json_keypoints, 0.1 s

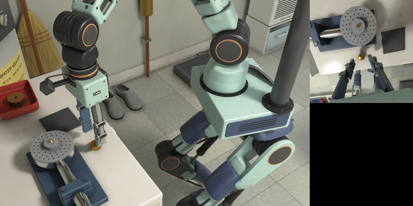R 451 154 60, 0 0 -100, 42 -91 0, 50. Base. Camera 456 776 678, -19 -73 -66, -97 25 0
{"arm": {"points": [451.1, 153.9, 179.9, 435.7, 186.2, 60.1, 465.5, 122.4, 59.7]}, "base": [0.0, 0.0, 0.000]}

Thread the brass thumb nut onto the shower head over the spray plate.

{"arm": {"points": [451.4, 153.9, 175.5, 435.8, 186.3, 55.7, 465.6, 122.5, 55.3]}, "base": [0.1, 0.0, 0.000]}
